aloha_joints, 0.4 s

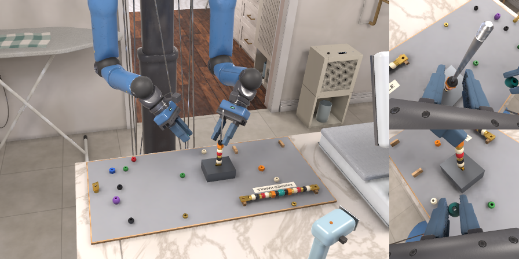R joints -17 -12 119 29 -73 138, 421 1 121, 36 60 -71, 86 -51 0, 21. L joints 0 -2 115 34 -83 133, 509 93 154, 43 -56 -71, -79 -61 0, 32. Torso joints 801. Base. Camera 1511 -282 921, -79 23 -57, 25 97 3
[0.005, -0.031, 2.005, 0.600, -1.453, 2.313, 0.34, -0.303, -0.216, 2.080, 0.514, -1.268, 2.406, 0.22, 0.801, 0.000, 0.000, 0.000]

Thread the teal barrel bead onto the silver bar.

[0.036, -0.054, 2.029, 0.615, -1.470, 2.290, 0.34, -0.366, -0.022, 2.202, 0.444, -1.518, 2.612, 0.18, 0.801, 0.000, 0.000, 0.000]
